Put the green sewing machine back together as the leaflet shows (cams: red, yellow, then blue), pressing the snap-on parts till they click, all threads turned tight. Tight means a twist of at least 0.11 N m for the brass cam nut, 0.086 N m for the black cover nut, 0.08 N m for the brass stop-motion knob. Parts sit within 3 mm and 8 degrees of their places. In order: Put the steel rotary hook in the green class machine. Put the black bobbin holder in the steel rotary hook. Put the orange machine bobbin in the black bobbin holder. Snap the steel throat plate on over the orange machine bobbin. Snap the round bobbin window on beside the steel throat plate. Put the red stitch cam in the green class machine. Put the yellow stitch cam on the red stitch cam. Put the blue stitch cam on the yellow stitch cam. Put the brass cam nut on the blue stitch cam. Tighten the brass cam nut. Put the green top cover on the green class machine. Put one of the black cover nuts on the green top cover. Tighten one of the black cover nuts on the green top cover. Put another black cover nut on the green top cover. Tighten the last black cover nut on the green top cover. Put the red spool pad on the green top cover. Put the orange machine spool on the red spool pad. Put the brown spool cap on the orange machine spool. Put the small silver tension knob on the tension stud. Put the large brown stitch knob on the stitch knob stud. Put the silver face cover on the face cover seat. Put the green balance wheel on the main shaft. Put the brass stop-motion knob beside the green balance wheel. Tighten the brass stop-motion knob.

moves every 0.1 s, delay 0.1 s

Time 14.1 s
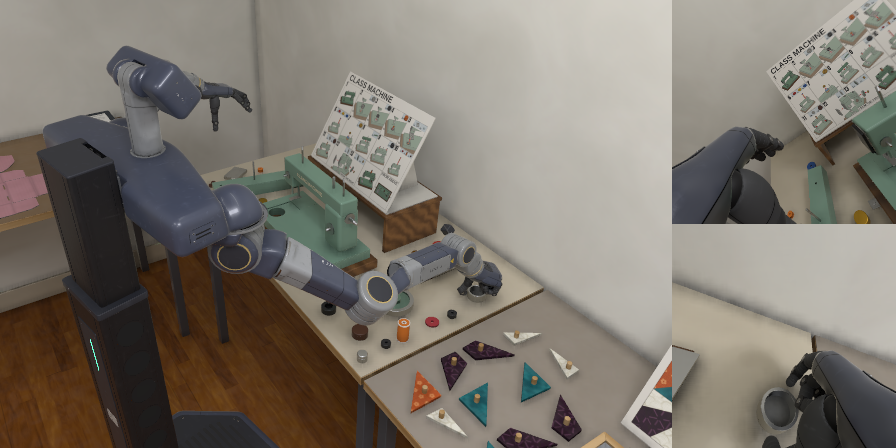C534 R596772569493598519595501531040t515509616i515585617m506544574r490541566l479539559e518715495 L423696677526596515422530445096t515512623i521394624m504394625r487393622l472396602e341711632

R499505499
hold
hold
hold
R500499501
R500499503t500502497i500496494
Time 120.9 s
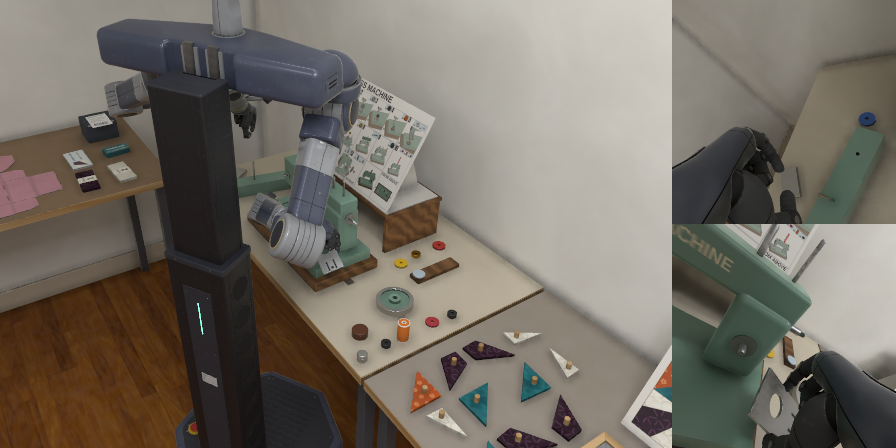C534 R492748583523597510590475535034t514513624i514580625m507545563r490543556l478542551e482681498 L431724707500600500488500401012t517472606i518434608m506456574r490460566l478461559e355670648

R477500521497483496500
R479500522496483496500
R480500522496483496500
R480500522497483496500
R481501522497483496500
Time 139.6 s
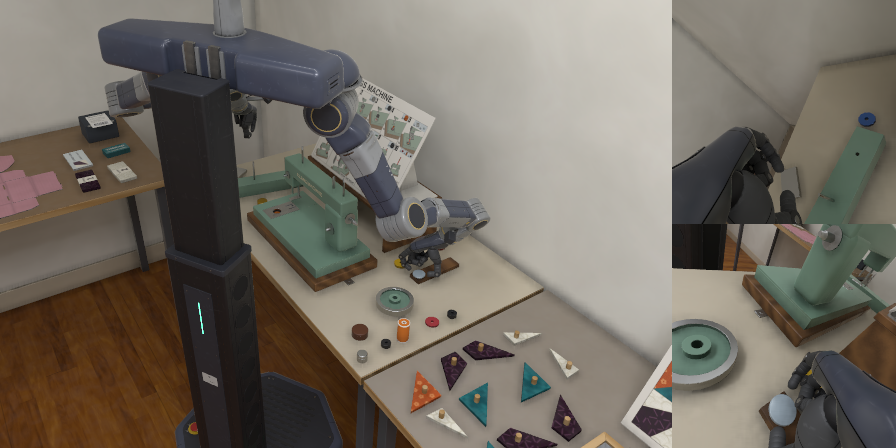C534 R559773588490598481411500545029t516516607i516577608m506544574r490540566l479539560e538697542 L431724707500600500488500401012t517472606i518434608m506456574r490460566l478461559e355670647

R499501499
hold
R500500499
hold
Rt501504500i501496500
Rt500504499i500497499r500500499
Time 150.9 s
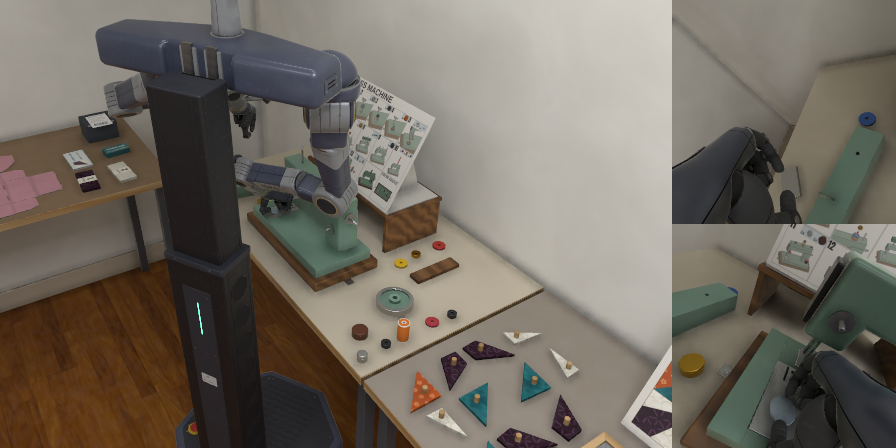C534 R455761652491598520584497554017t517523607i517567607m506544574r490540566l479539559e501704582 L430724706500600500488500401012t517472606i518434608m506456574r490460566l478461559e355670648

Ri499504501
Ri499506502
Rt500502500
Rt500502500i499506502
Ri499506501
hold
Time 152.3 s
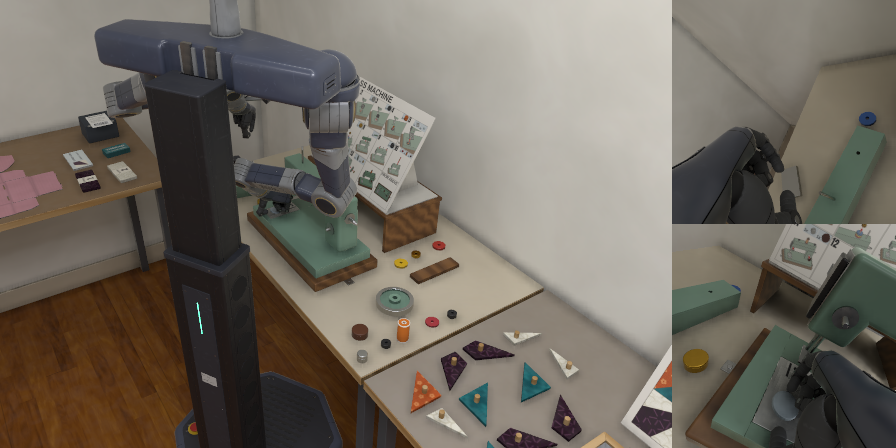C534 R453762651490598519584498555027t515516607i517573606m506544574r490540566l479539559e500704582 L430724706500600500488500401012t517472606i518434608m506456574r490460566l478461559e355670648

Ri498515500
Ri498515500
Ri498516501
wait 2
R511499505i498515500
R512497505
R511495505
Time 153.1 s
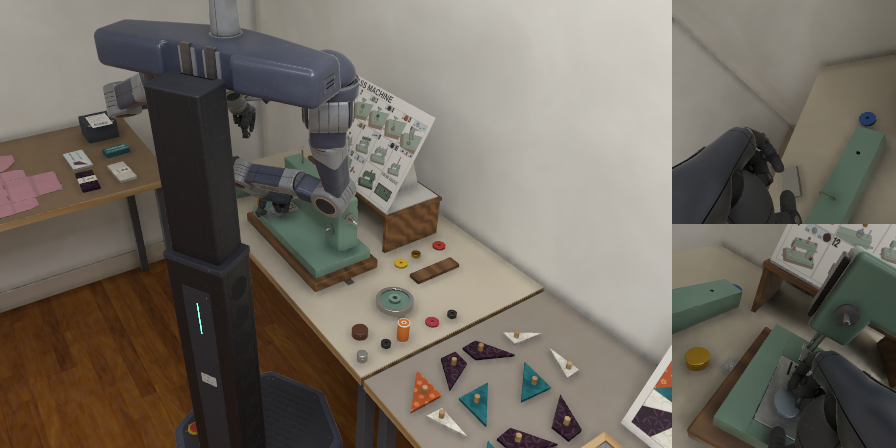C534 R453762651490598518584499555029t516516607i516577608m506544574r490540566l479539559e500704582 L430724706500600500488500401012t517472606i518434608m506456574r490460566l478461559e356670648

R510495504
R509497504
R509498504i499514499
R509500504
R508502504
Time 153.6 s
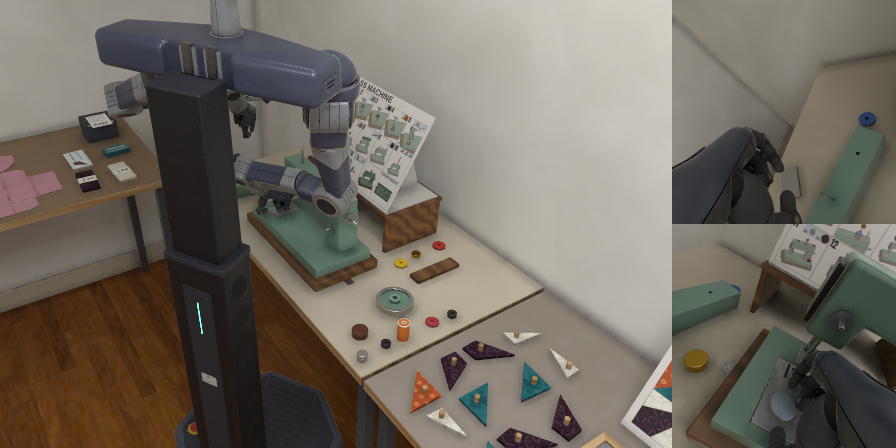C534 R453761651489598518584500555029t516516607i516578608m506544574r490540566l479539559e501704582 L430724706500600500488500401012t517472606i518434608m506456574r490460566l478461559e356670648

R509505504
R510506504
R510506504i499512499
R511506505t500504500i499502501
Rt500505500i500496501
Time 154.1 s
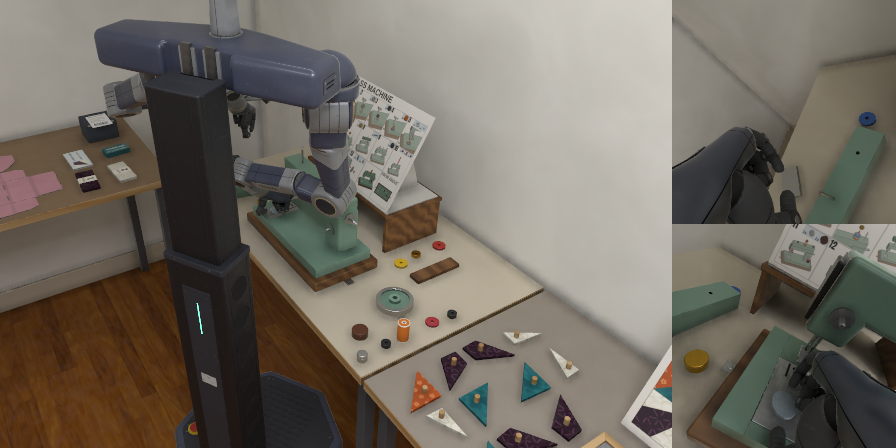C534 R453761651490598519584498555030t516516607i516579607m506544574r490540566l479539559e500704582 L430724706500600500488500401012t517472606i518434608m506456574r490460566l478461559e355670648

Rt501505500i501496501
Ri501496501
Rt500502500i500498501
Ri500500501
Rt500501500
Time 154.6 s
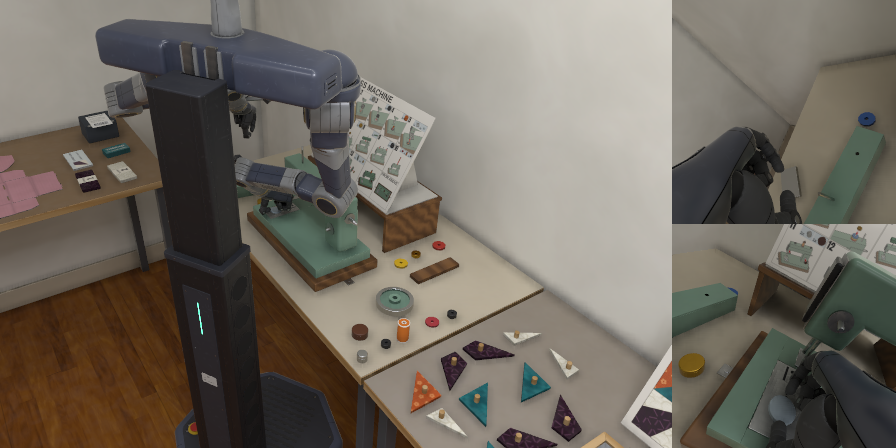C534 R455761652491598520584497554018t517522607i517567607m506544574r490540566l479539559e501704582 L431724706500600500488500401012t517472606i518434608m506456574r490460566l478461559e356670648

Rt500502499
Ri499504501
Rt500502499i499505501
Rt501502499
Ri499506502
Rt501502499
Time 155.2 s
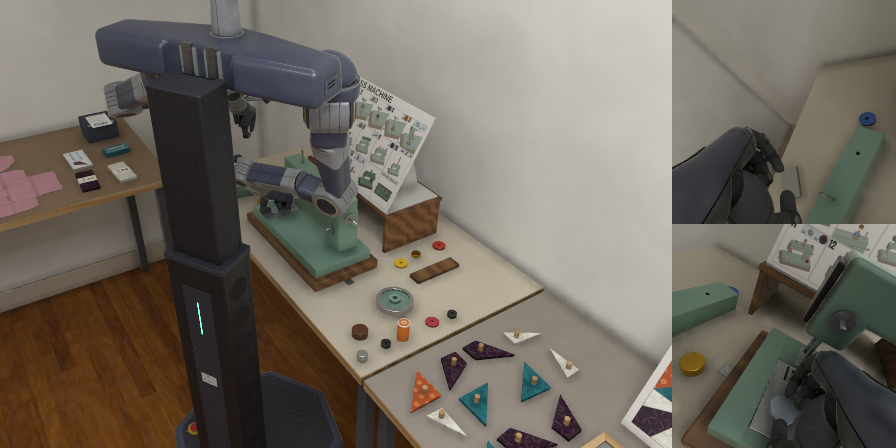C534 R455761652490598519584498554017t517524606i517567607m506544574r490540566l479539559e501704582 L430724706500600500488500401012t517472606i518434608m506456574r490460566l478461559e355670648

hold
Ri499505501
Ri499505501
hold
Rt500501500i499506501
hold
Rt500497501i499510501
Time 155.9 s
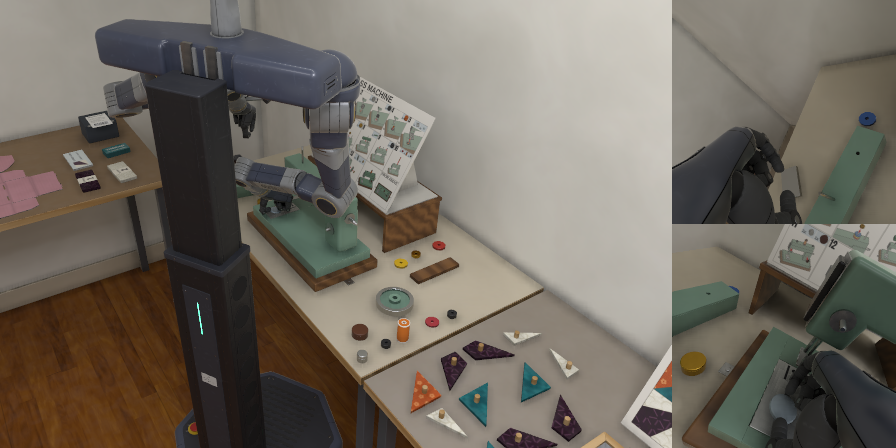C534 R454762651490598519584498554016t517525606i517569608m506544574r490540566l479539559e501704582 L430724706500600500488500401012t517472606i518434608m506456574r490460566l478461559e355670648

Rt497491501i498515500
R506505502t498491500i498517500
Rt499495500i498517500
Ri498516500
Rt501500500i498515500
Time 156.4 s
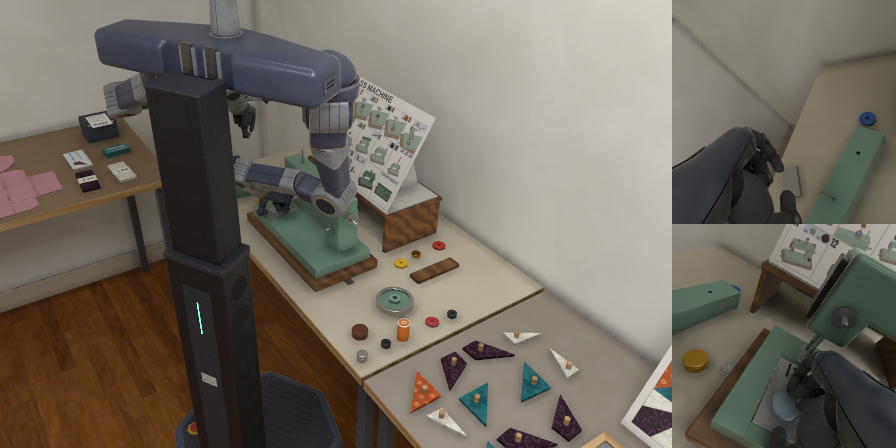C534 R453762651490598519584498555027t515516607i516574607m506544574r490540566l479539559e500704582 L430724706500600500488500401012t517472606i518434608m506456574r490460566l478461559e355670648

Ri498515500
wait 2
R511500505i499515500
R511498505
R511495505
R510495504i498515500
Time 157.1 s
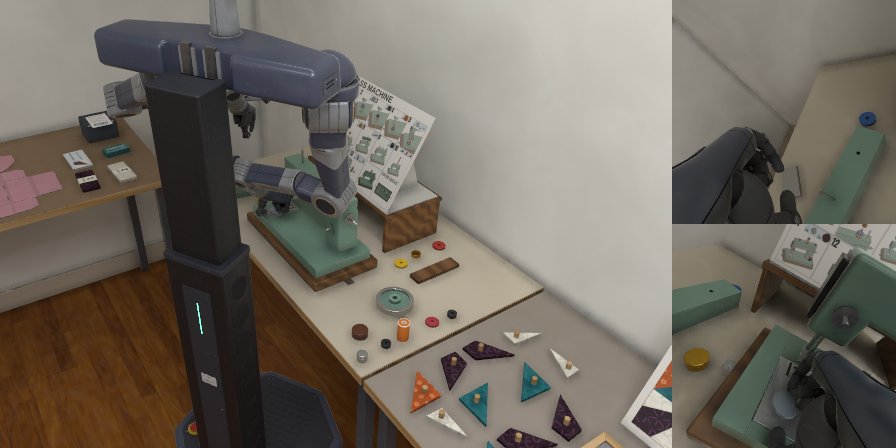C534 R453762651490598518584499555028t516516607i516576607m506544574r490540566l479539559e500704582 L430724706500600500488500401012t517472606i518434608m506456574r490460566l478461559e355670648

R509497504
R509498503
R508500503
R508502503
R509505504i499513499
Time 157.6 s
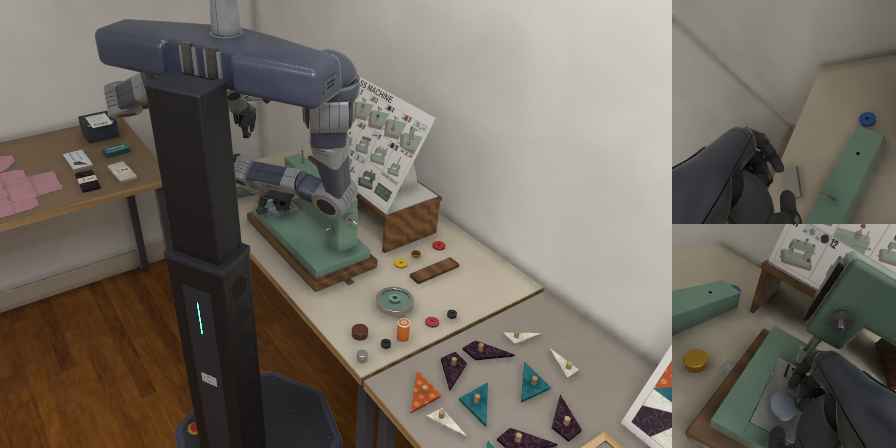C534 R453761651489598518584500555029t516516607i516578608m506544574r490540566l479539559e501705581 L430724706500600500488500401012t517472606i518434608m506456574r490460566l478461559e356670648

R509507504
R510507504
R511506505t501505500i500502501
Rt500506500i500496501
Ri500496501
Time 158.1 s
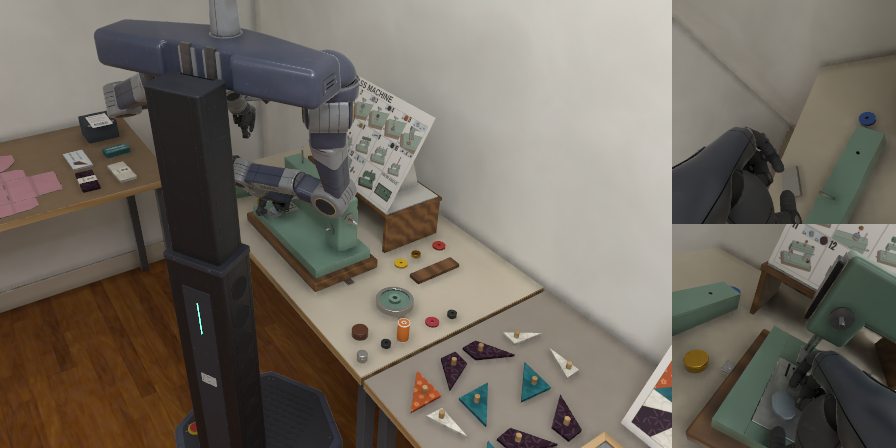C534 R453761651490598519584497555029t516517607i516578607m506544574r490540566l479539559e500704582 L430724706500600500488500401012t517472606i518434608m506456574r490460566l478461559e355670648

Ri500496501
Ri500498501
hold
Rt500498499i500501501
Rt501502499i500503501
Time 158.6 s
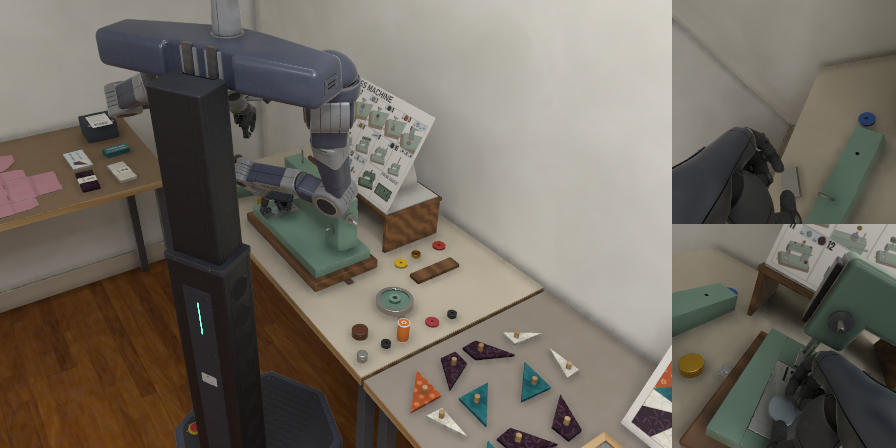C534 R455761652491598520584497554017t516522607i517566606m506544574r490540566l479539559e501704582 L431724706500600500488500401012t517472606i518434608m506456574r490460566l478461559e355670648

Ri499504502
Ri499505502
Ri499506502
hold
Rt500501500i499506501
Rt500501500
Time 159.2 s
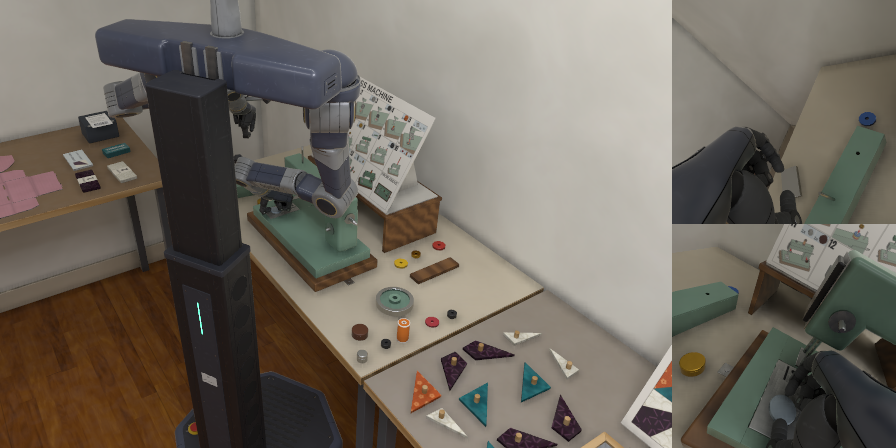C534 R454761651490598519584498554016t517524606i517568607m506544574r490540566l479539559e501704582 L430724706500600500488500401012t517472606i518434608m506456574r490460566l478461559e355670648

Ri499506501
hold
Ri499506501
hold
Ri499506501
Rt500497501i499510501
Rt498491502i498516500
R506505502t499491501i498518500
Rt499495500i498518500
Ri498516500
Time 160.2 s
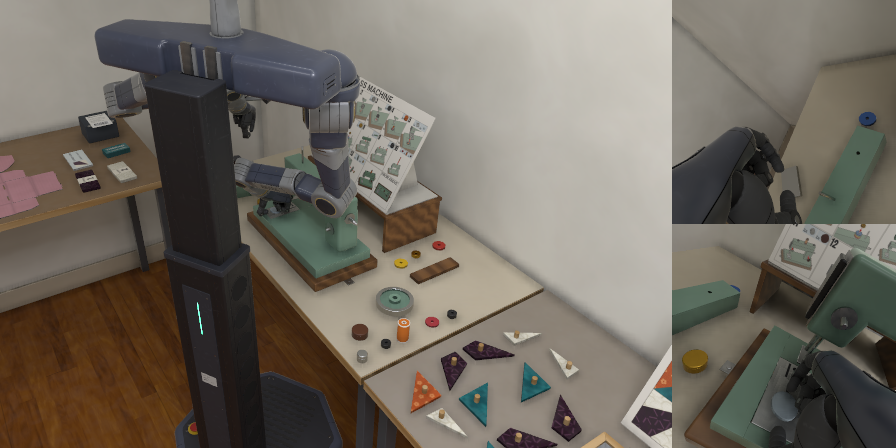C534 R453762651490598519584498555028t516516608i516574607m506544574r490540566l479539559e500704582 L430724706500600500488500401012t517472606i518434608m506456574r490460566l478461559e355670648

Ri498516500
hold
Ri498515500
Ri498515500
hold
Ri498515500
hold
R511500505i498515500
R511499505t501506499i499504501
R511497505t502514499i501491501
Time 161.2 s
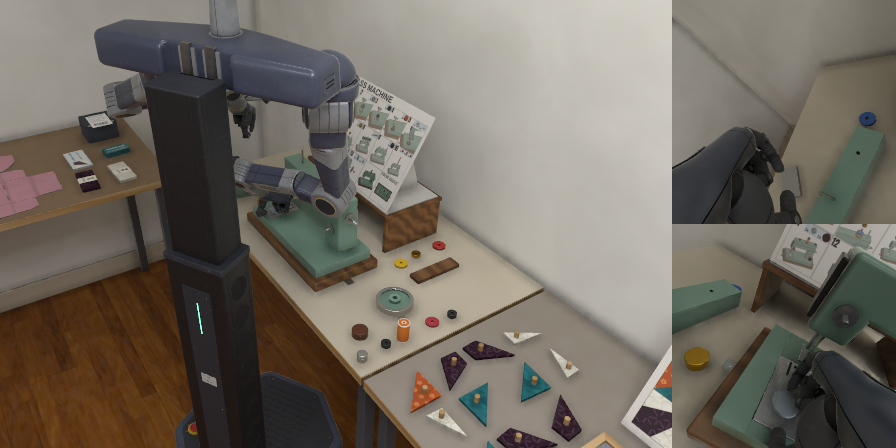C534 R453762651490598518584499555029t516516607i516577608m506544574r490540566l479539559e500704582 L430724706500600500488500401012t517472606i518434608m506456574r490460566l478461559e355670648

R511495505i501489500
Ri501490500
R505499502t500498500i501495500
R503500501t499498498i500499499
Rt500507496i501494496m500500498r500500498l500500498
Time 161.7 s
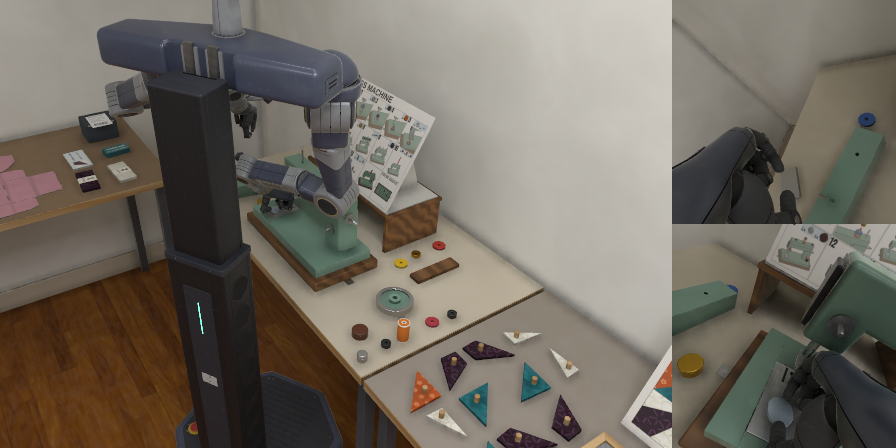C534 R456761652488598517584500554017t517521608i518562608m506544574r490540566l479539559e501705581 L431724707500600500488500401012t517472606i518434608m506456574r490460566l478461559e356670648

Rt501517493i502488492m500500497r500500497
Rt502523492i503483490m500500497r500500497l501500497
Rt502520492i503488494m500500497r500500497l501501497
Rt503523490i502489497m500500497r500500497
R508503503t502520492i500495502m500500497r500500497l501501498
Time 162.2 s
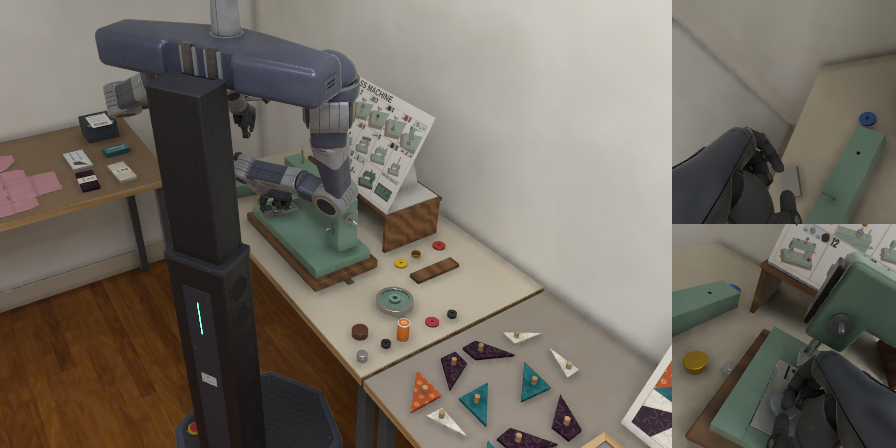C534 R453760651487598517584501555000t518531604i521544598m507543569r490540561l479540555e501705581 L430724706500600500488500401012t517472606i518434608m506456574r490460566l478461559e355670648

R509507503t499503501i496516510m500500502r500501504l500499504
R510510503t498502501i497517508r500501504l500499505
R510510505t498502500r500501504
R505509502i499506502m500500502r500500502
R504511500t499497500i498510503m500500502
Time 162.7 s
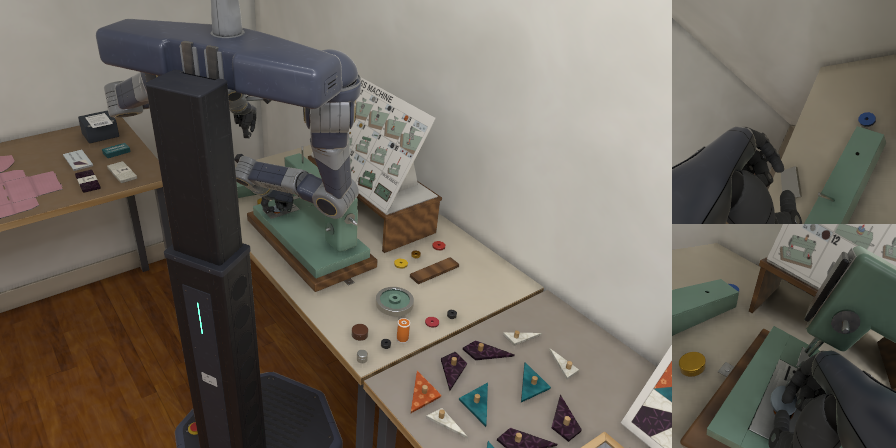C534 R455762652488598518584500554002t517533607i519556605m507543571r490541565l479539560e501705581 L431724706500600500488500401012t517472606i518434608m506456574r490460566l478461559e356670648

R504510500t500496500i498513504m500500502
R504508500t500495501i498514505m500500502
R505502500t500498500i497515506
R505497500i497516507
R505495500i497514506
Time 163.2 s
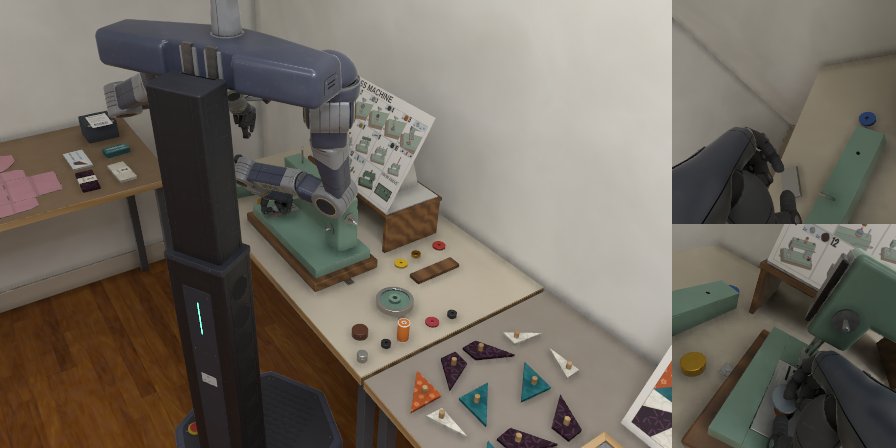C534 R455761652489598518584499554010t517528607i518564607m507543574r490540566l479539560e501705582 L430724707500600500488500401012t517472606i518434608m506456574r490460566l478461559e355670648

R505495500t501501500i498512504
hold
Ri499508501
Ri499507501
Ri499506500
Ri499505500
hold
R504498500i500504500
R503498500i500504499
R501498499i500503499
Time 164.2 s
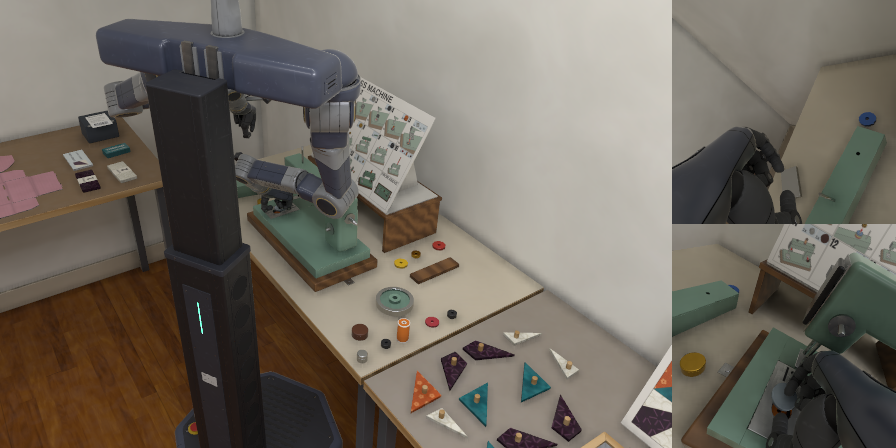C534 R455761652489598517584500554011t518529607i517567609m507543574r490540566l479539560e501705581 L431724707500600500488500401012t517472606i518434608m506456574r490460566l478461559e355670648

R499498499
R499498499i500502500
R499498498i500500499
Ri500499500
Ri500498500
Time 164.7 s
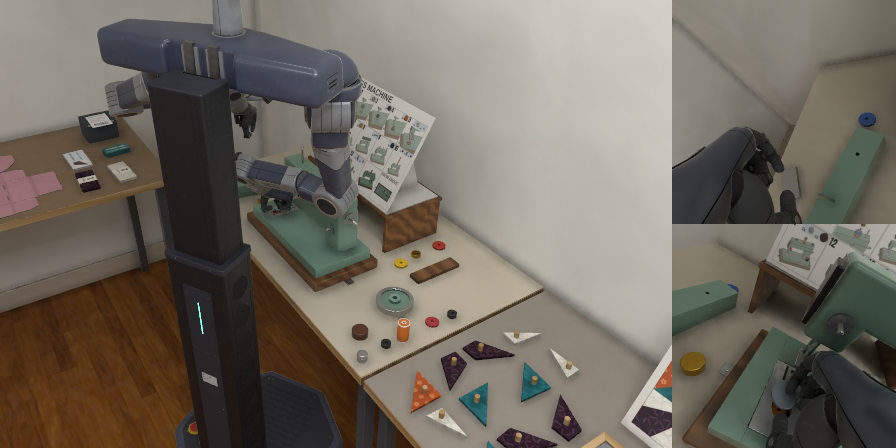C534 R454760651488598517584501554012t518529607i517569608m507543574r490540566l479539560e500705581 L431724707500600500488500401012t517472606i518434608m506456574r490460566l478461559e355670648

Ri500497500
Ri500497500
hold
hold
R501500498
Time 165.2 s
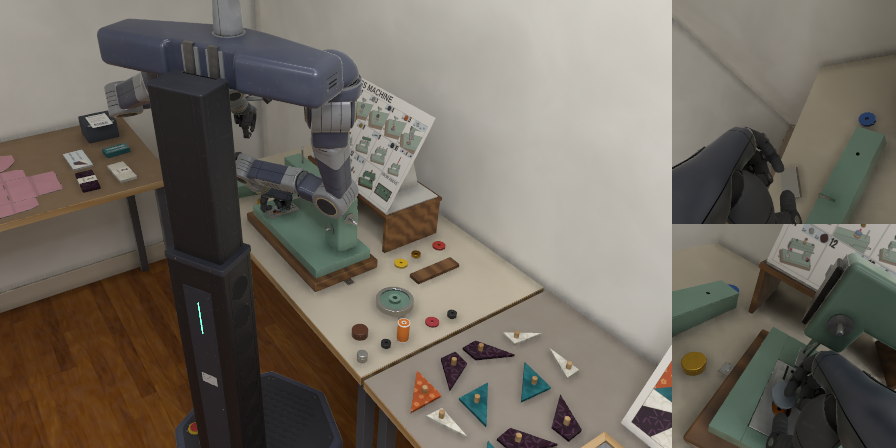C534 R454760651488598517584501554010t518530607i517565608m507543574r490540566l479539560e500705581 L431724707500600500488500401012t517472606i518434608m506456574r490460566l478461559e355670647

hold
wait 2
R500500499
R499501500
R499501501
R500502501
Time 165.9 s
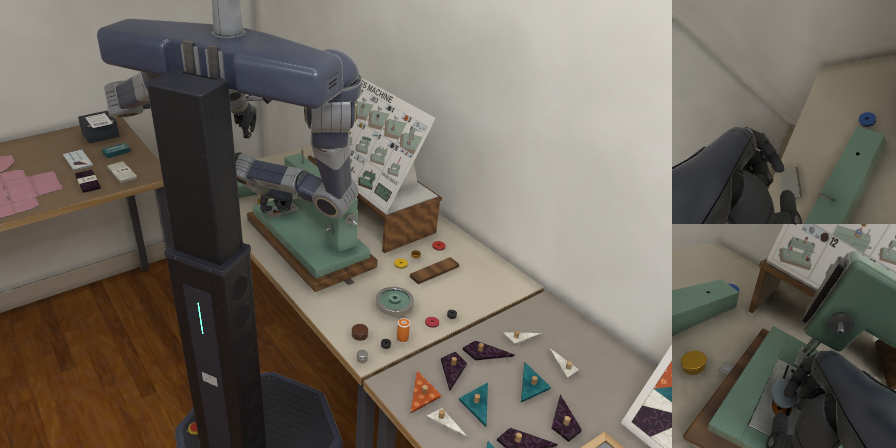C534 R454761651488598517584501554010t518530607i517565608m507543574r490540566l479539560e500704582 L431724707500600500488500401012t517472606i518434608m506456574r490460566l478461559e355670647

R500502499
R499501497
R498501495
R497501495e501499503
R497501495
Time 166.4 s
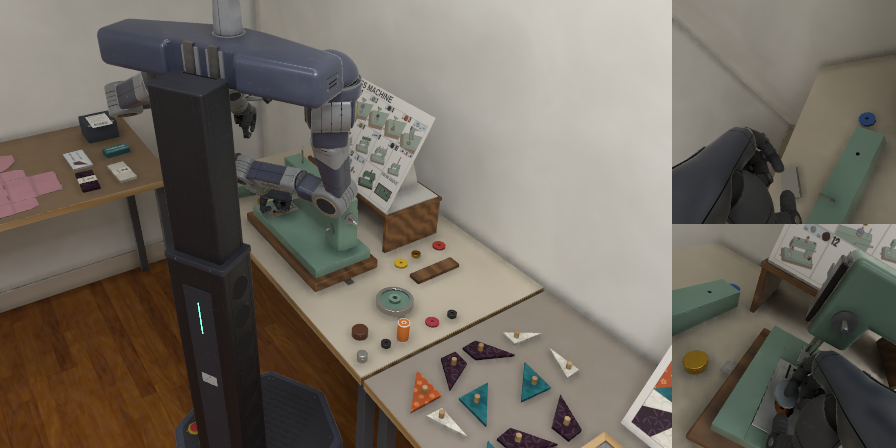C534 R453761651488598517584501554010t518530607i517565608m507543574r490540566l479539560e500704582 L431724707500600500488500401012t517472606i518434608m506456574r490460566l478461559e355670648

R498501496i500499500
R498501496
R498501496
R498500496
R499500497
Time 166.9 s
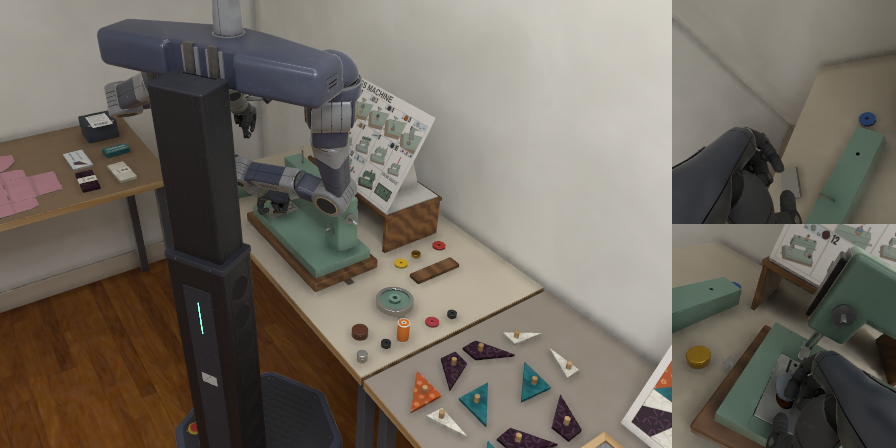C534 R452762650488598517584501554009t518530607i518565608m507543574r490540566l479539560e500704582 L431724707500600500488500401012t517472606i518434608m506456574r490460566l478461559e355670648

hold
hold
R500499499
R500498499500502500500t499495500i499504500
R501497499501506500500t498488501i498513500
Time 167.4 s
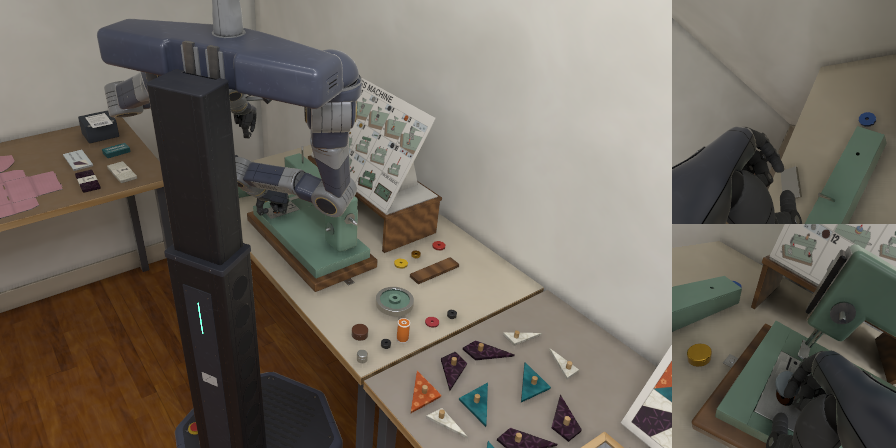C534 R452762649488598517584501554009t518529607i518565608m507543574r490540566l479539560e500704582 L431724707500600500488500401012t517472606i518434608m506456574r490460566l478461559e355670648

R501496499501510500500t498488501
R500497499502513500500
R501498500502516500500t499497499
R502499500501517500500
R502499500501517500500t500499499
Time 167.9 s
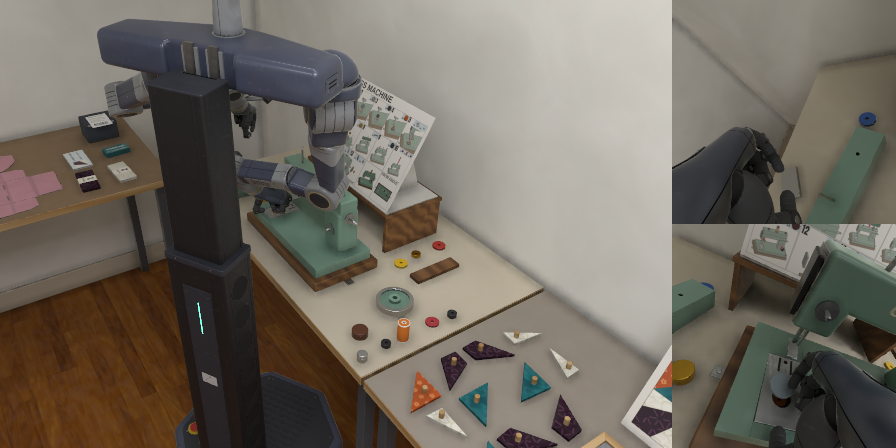C534 R452760650493597522595500532028t516517607i516577608m507543574r490540566l479539560e495703586 L431724707500600500488500401012t517472606i518434608m506456574r490460566l478461559e355670648

R503498501502517500500
R505498502502517501500
R506499504502517501500
R507499506501516500500
R508499505501516500500
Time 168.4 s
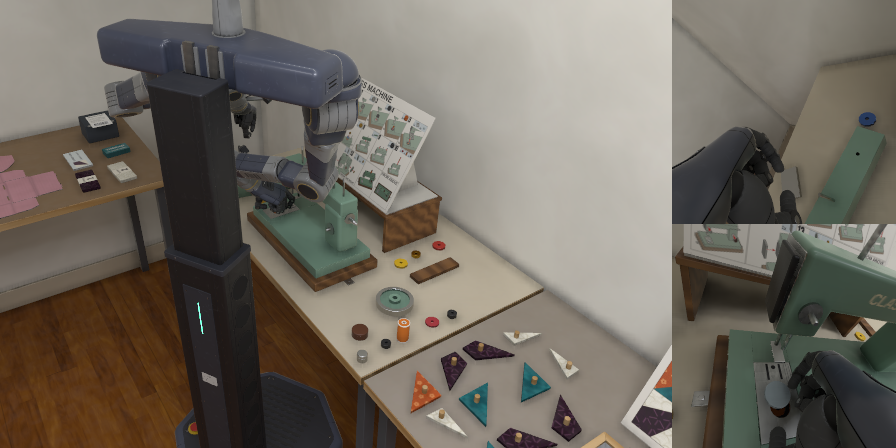C534 R455760652500597526600500500029t516516607i516577608m507543574r490540566l479539560e488699592 L431724707500600500488500401012t517472606i518434608m506456574r490460566l478461559e355670648

R507499505502515500500
R505499503501511500500
R503499502500507500500
hold
R501500499
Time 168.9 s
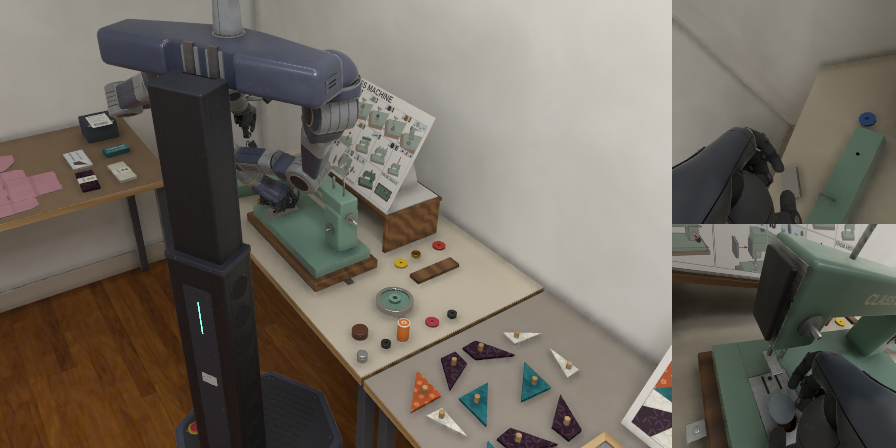C534 R457760654506596527598500479029t516516607i516577608m507543574r490540566l479539560e483696596 L431724707500600500488500401012t517472606i518434608m506456574r490460566l478461559e355670648

hold
hold
R501501499
R502502499
R502504500
R502505500
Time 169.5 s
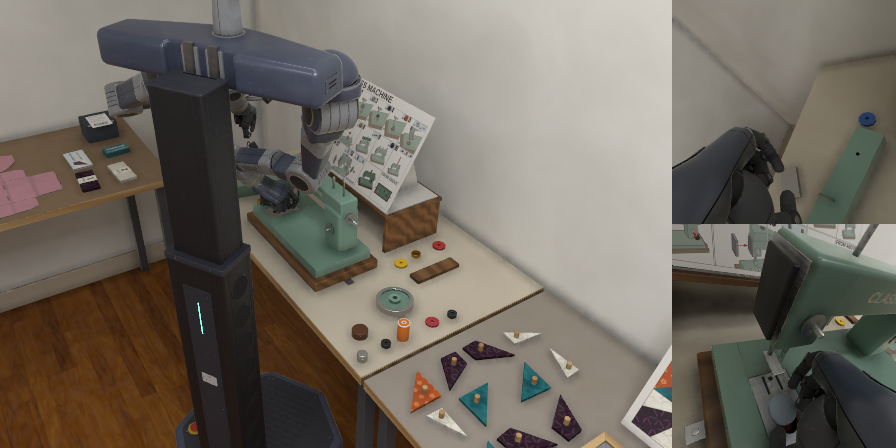C534 R458761655506596527598500479029t516516607i516577608m507543574r490540566l479539560e483696596 L431724707500600500488500401012t517472606i518434608m506456574r490460566l478461559e355670648

R501504499
R500502499
R500501499
hold
Rt501504500i501496500
Rt501505500i501495500
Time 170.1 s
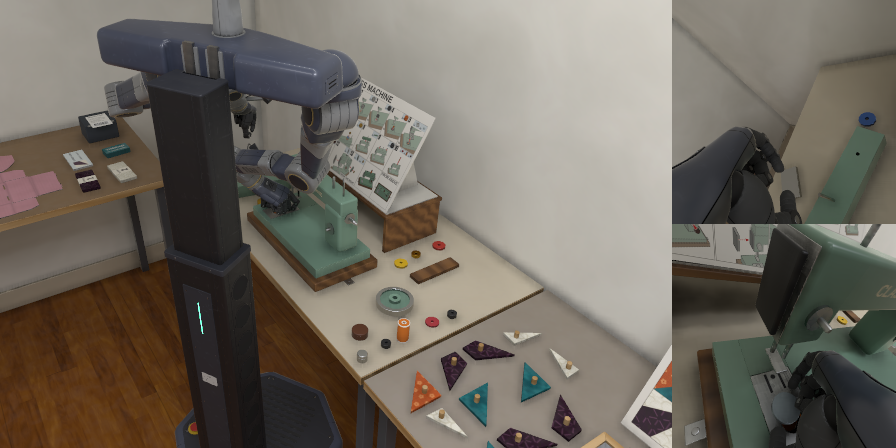C534 R458763655506596527598500479029t516517607i516577608m507543574r490540566l479539560e482695596 L431724707500600500488500401012t517472606i518434608m506456574r490460566l478461559e355670648

Ri501495500
Rt500503500i500495500
Rt500502500i500495500
Rt500502500i500495500
Ri501495500
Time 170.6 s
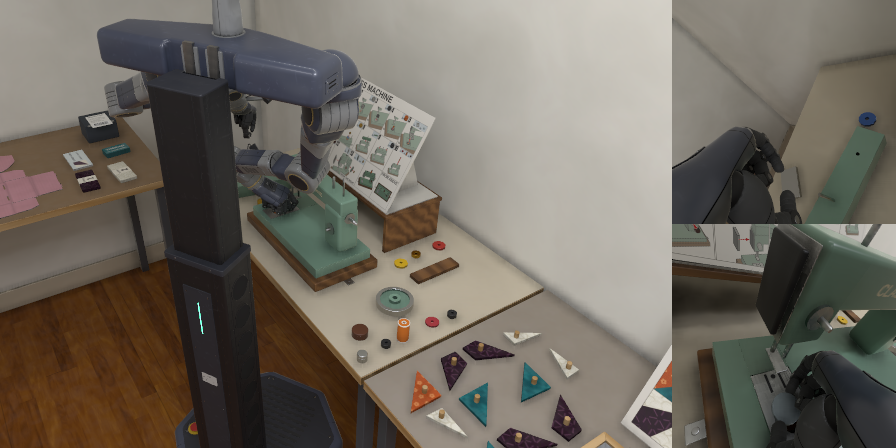C534 R458763655506596527598500479019t517522607i517569608m507543574r490540566l479539560e482695596 L431724707500600500488500401012t517472606i518434608m506456574r490460566l478461559e355670648

Rt500500499i501498499
Rt500502499i501496498m500500498r500500498l500500498
Rt500503499m500500497r500500497
Rt500504499i500496499m500500497l501500497
Ri500495499m500500497r500500497
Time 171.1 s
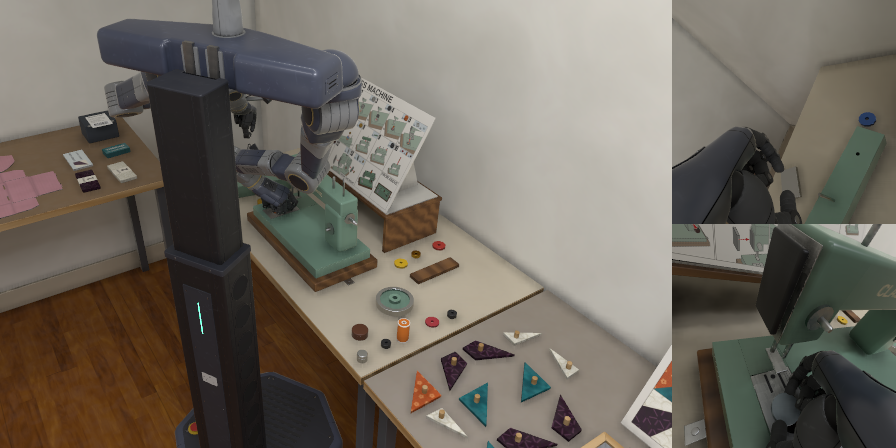C534 R458763655506596527598500479018t517523606i518568607m507543572r490540564l479539558e482695596 L431724707500600500488500401012t517472606i518434608m506456574r490460566l478461559e355670648

Rm500500497r500500497l501501497
Rm500500497
Rm500500497r500500497l500500498
Rm500500497l500500498
R501499498
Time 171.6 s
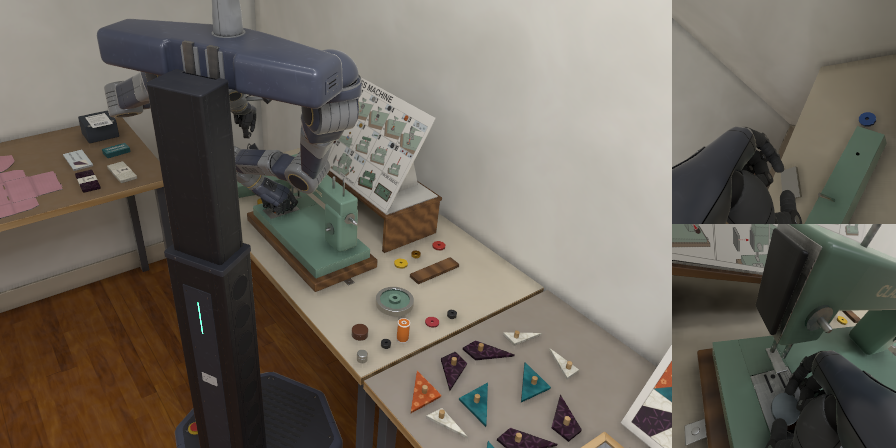C534 R458763655506596527598500479017t517524606i517568608m507543567r490540559l479539554e482695596 L431724707500600500488500401012t517472606i518434608m506456574r490460566l478461559e355670648

R501498498m500501498r500501498
R500498497l500501499
R498498496
R497498494r499501499l500501499
R496499494
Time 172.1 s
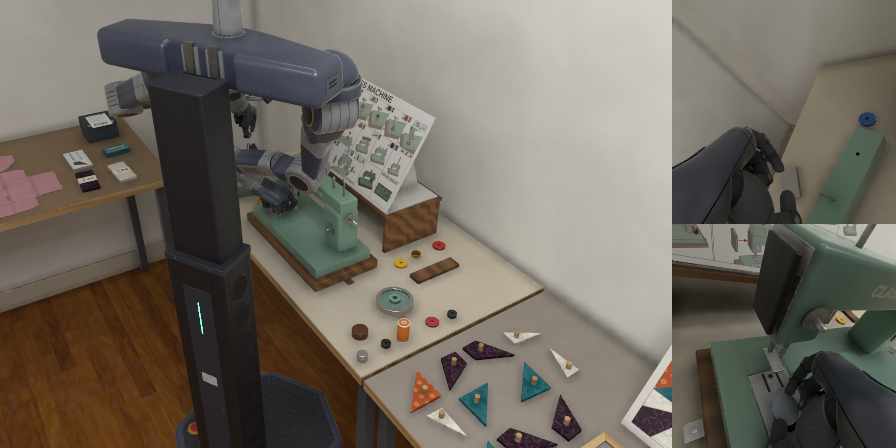C534 R458762654506596527598500479017t517524607i517568608m507544565r490541558l479541553e483696596 L431724707500600500488500401012t517472606i518434608m506456574r490460566l478461559e355670648

R497501495
R498501496
R500501497
R500502498t500501499i501496498
Rt500501500i500499500
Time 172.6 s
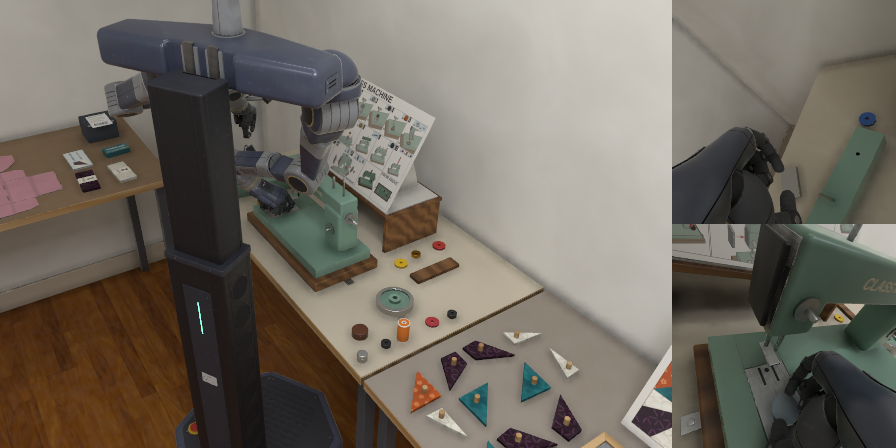C534 R456763652506596527598500479017t517524607i517568608m507544565r490542557l478541552e482696595 L431724707500600500488500401012t517472606i518434608m506456574r490460566l478461559e355670648

R501500498t500499500i500501500
Rt499498500i499502500
Rt499496500i499504500
Rt499495500i499505500
Rt497493501i499508500m500499504r500499504l500499503
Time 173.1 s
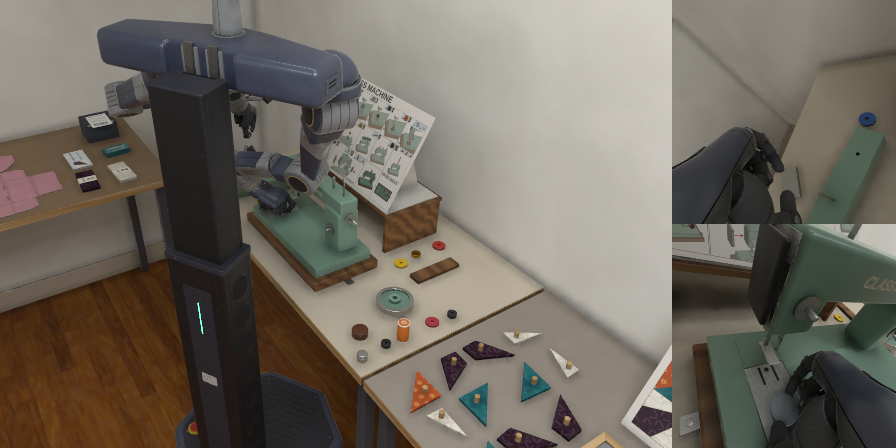C534 R456763652506596527598500479021t517521606i517570608m507544565r490542557l478541552e482696595 L431724707500600500488500401012t517472606i518434608m506456574r490460566l478461559e355670648

Rt497494501i499507500m500500506l500499504
Rt497495500i499506499m500499507l500499503
Rt499495500i500501500m500500505r500500502l500500502
Ri500499500m500500504r500500502l501500502
Ri500498500
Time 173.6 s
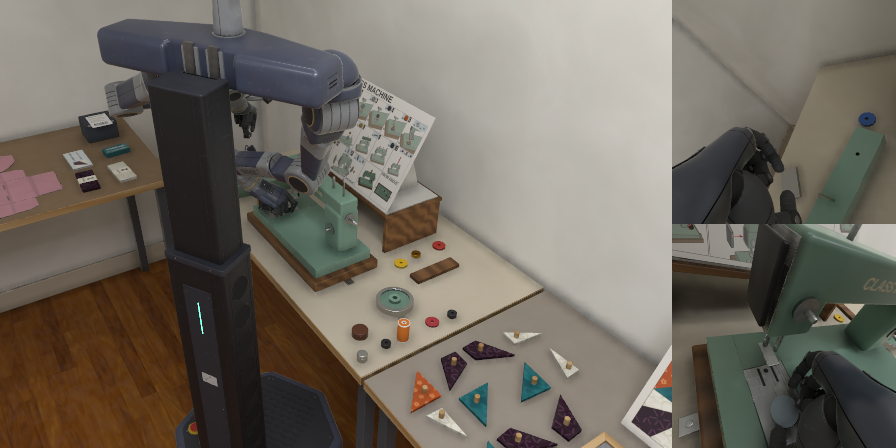C534 R456763652506596527598500479029t515517607i516578608m507544573r490541562l478540557e482696595 L431724707500600500488500401012t517472606i518434608m506456574r490460566l478461559e355670648

Rt500496499r500500502
Rr500500502l500500502
Rr500500502
Rr500500502
R500499499l501499501
R500497499t501501499i501496500r500499501
R500495499t502512499i502488500
R500494499
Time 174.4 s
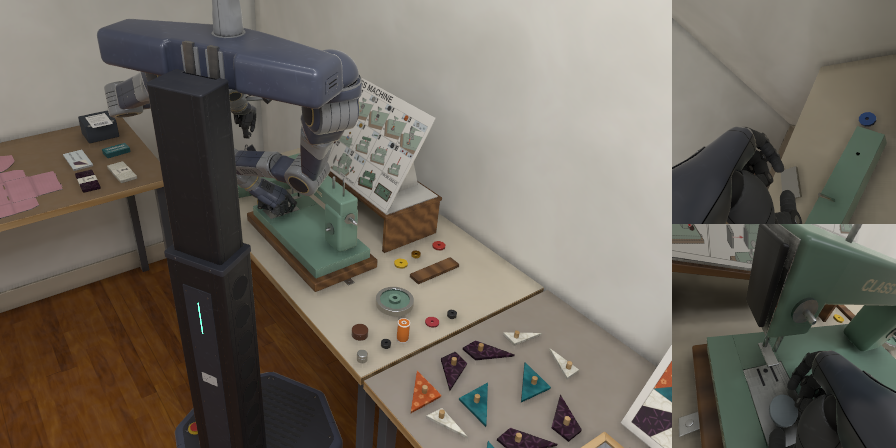C534 R456762652506596527598500479028t516516607i517575607m507544574r490540566l479539560e482696595 L431724707500600500488500401012t517472606i518434608m506456574r490460566l478461559e355670648

R500496499t501511499i501489500
Rt501506500i500495500
R500499499t500504500i500496500
Rt500505500
R499499499t500500499i501493498m500500499r500500499l500500499
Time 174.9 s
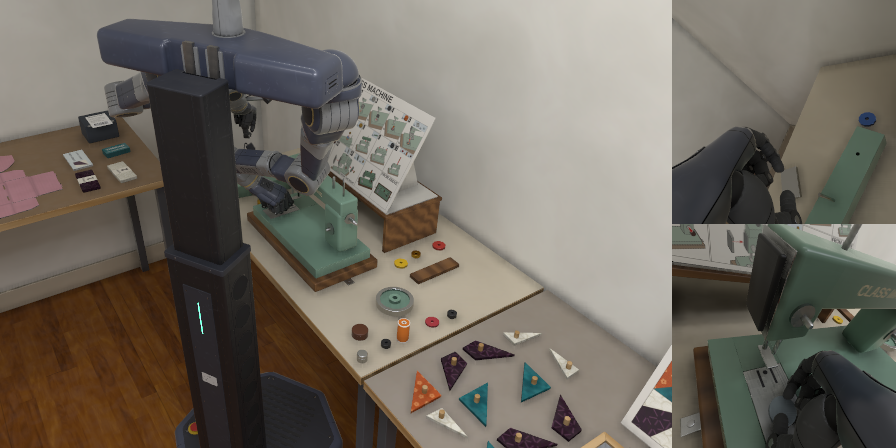C534 R456761652506596527598500479008t517530606i518562608m507544574r490540566l479539560e482696595 L431724707500600500488500401012t517472606i518434608m506456574r490460566l478461559e355670648

Rt500499500i500499500m499500500r500501500l500501500
Rt501502499i501497499
R500500498t501511496i501492496m500500498r500501498l500501498
R500501499t500501500i500501500m500500501r500499500l500499500
R500503499t499499501i499504502m500500501r500499501l500499500
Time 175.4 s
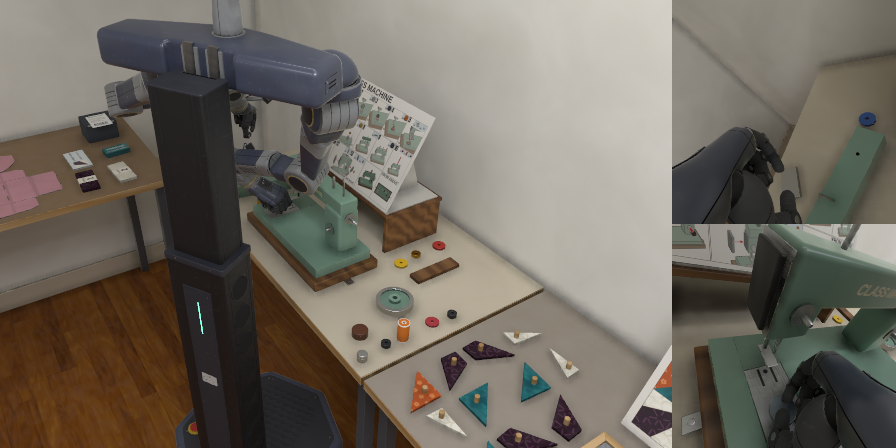C534 R456761652506596527598500479000t518536604i519554605m506544573r490541565l479540559e482696595 L431724707500600500488500401012t517472606i518434608m506456574r490460566l478461559e355670648

R500505499i499507503
R500507498t500499501
R500508498
R501510498t500494502i499506501
Rt499492504i498506502
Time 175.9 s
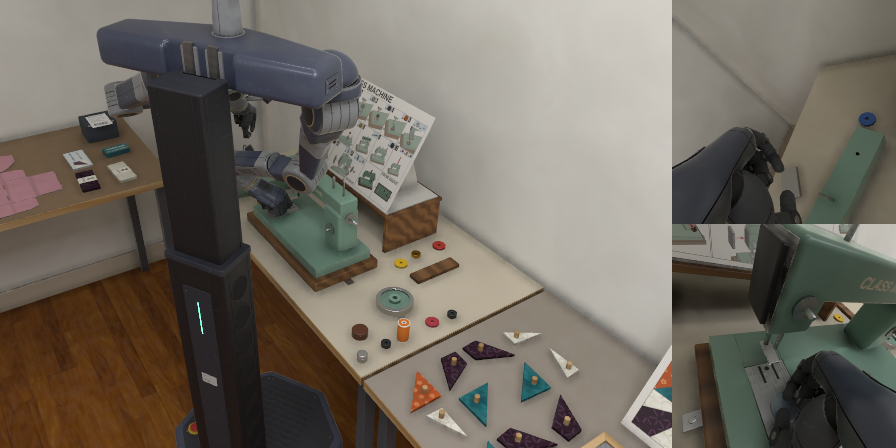C534 R455762652506596527598500479002t518535604i519560606m506544574r490540566l478539559e481696595 L431724706500600500488500401012t517472606i518434608m506456574r490460566l478461559e355670648

R502506498t499492504i498507503
R502501498t499491505i498508504
R502496498t499491504i498508504
R502494498t499492503
R501494498t500497500i500501500
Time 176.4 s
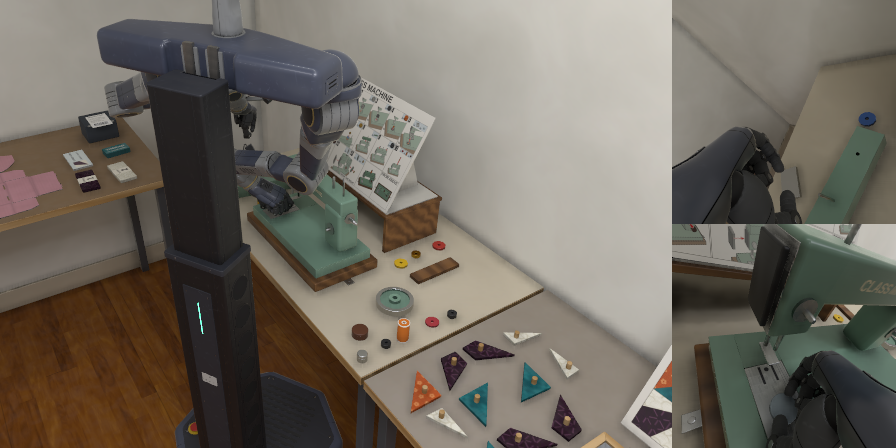C534 R455761652506596527598500479015t517526608i517568609m506544574r490540566l478539559e482696595 L431724707500600500488500401012t517472606i518434608m506456574r490460566l478461559e355670648

R500496498t501508497i502492497m500500498r500501498l501501499
Rt501505499i501496499m501500500r500501500l501500500
Rt500507497i501493497m500500499r500500499l500500499
Rt499499500i499501500m500500501r500500501l500500501
Rt500501498i501496498m500500499r500500499l500501500e502497504
